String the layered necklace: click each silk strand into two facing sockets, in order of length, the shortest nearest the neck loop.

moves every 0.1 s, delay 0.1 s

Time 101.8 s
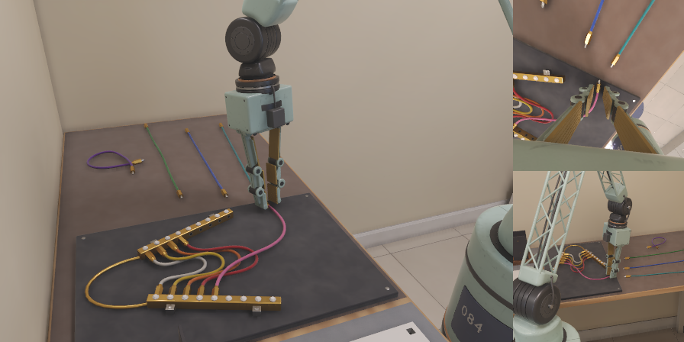C528 R512622453511599489578499563025e558437440

hold
hold
hold
R500502500500500500474
hold
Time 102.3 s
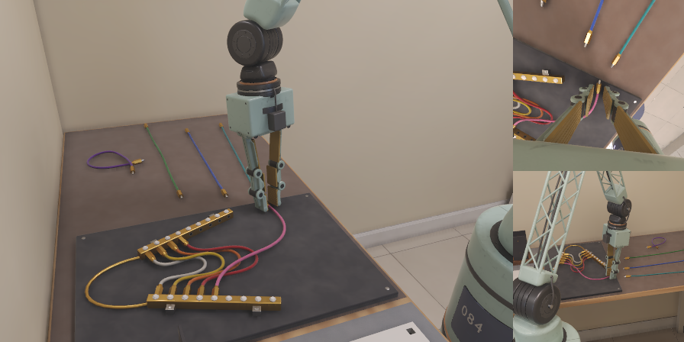C528 R512622453510599489578500563025e559437440

hold
hold
hold
hold
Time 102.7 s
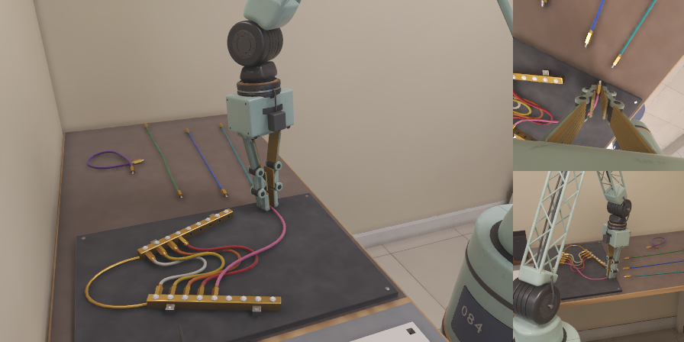C528 R512623453510599488578500563011e559437440

R501497500
R501490500500498500500
R501482498500497501500
R501477496500496501500
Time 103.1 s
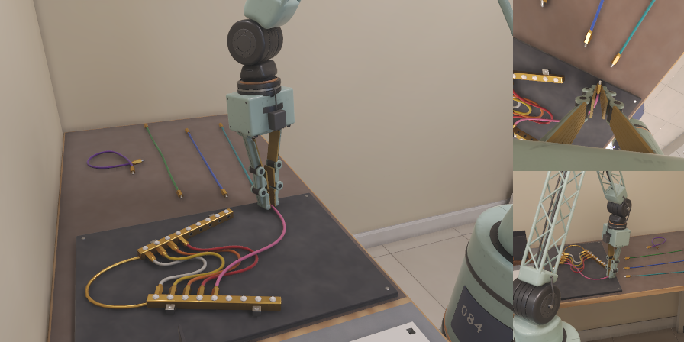C528 R512620453510599489577500564011e562435438

R502476494499493501500
R502477492498488502500
R501473487498481504500
R500465480498475505500
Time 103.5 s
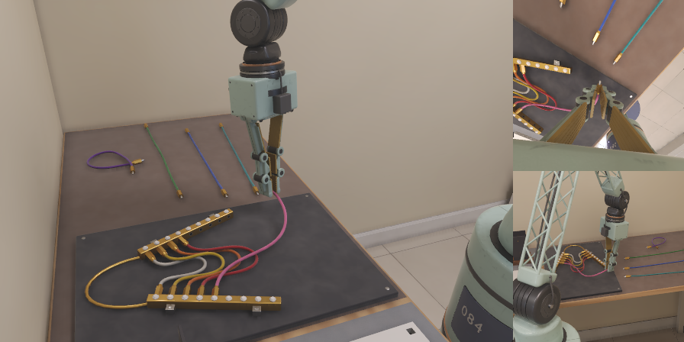C528 R513610450508599489568503574010e571429433

R497463474498472505500
R491470472497473505500
R482483471496483504500
R474496471494501503500
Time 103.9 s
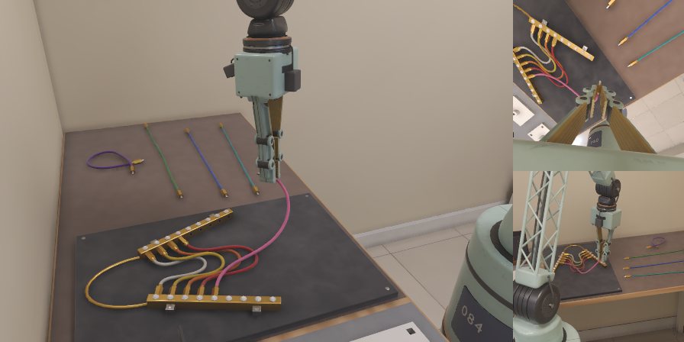C528 R511597440504599490535508593010e580423424

R467510471494513502500
R462520472494517501500
R459527473494516501500
R458530474495516502500
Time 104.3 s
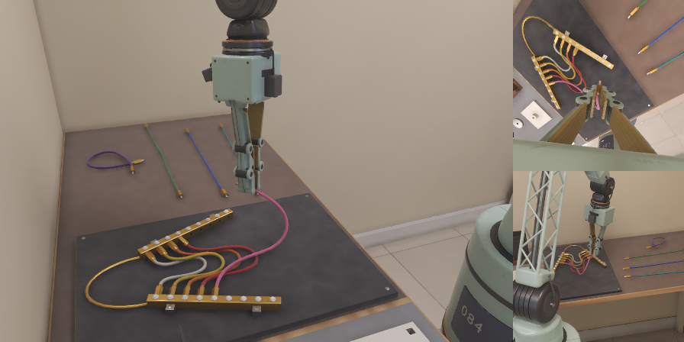C528 R498601428502599483549513586010e568429423

R463528477495515503500
R471523483496514503500
R479521489496513503500
R484522493496512502500
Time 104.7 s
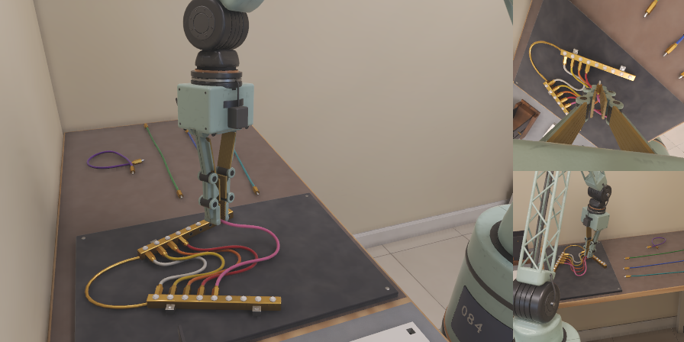C528 R485611419498598479564518574010e556435423

R489521497496510501500
R494515499497507501500
R497508501499504501500
R499503500
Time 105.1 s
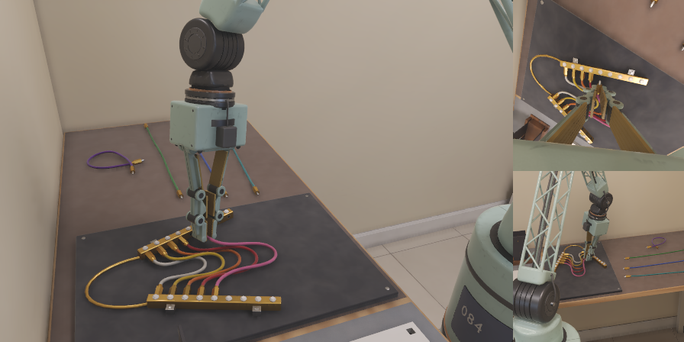C528 R481619417494597475573522565010e550439425

R500501500500501500500
hold
hold
R498504500499500500500
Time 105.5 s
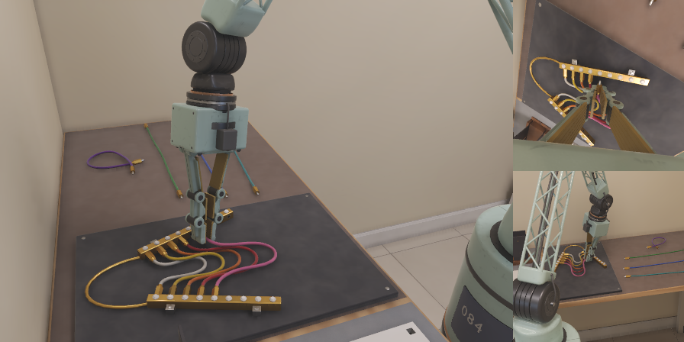C528 R481619417493597475573522564010e550439425

R497507500498500499500
R496507501
R497505502
R497502503
